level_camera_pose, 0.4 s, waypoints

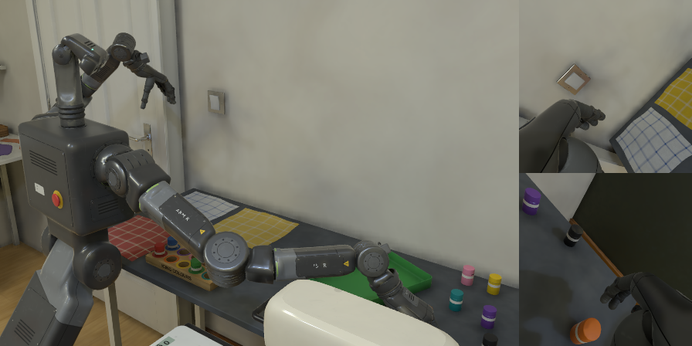R 337 744 934, 0 100 0, 93 0 -36, 59, tips 15 10 125, 24 84 125, 6 84 125, -10 40 66, -21 39 60. L -348 386 1731, 0 100 0, -75 0 -67, 96, tips 15 12 123, 21 -106 124, 4 -106 125, -13 -107 122, -28 -104 102. Base. Camera 831, 0 35 94, 100 0 0
R584686483500600500593500464059t500500500i500500500m500500500r500500500l500500500 L413597683500600500425500433096t500500500i500500500m500500500r500500500l500500500 B500500500

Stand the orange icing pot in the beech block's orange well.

R584691484500600500593500464053t500502500i500497500m500498500l499500499
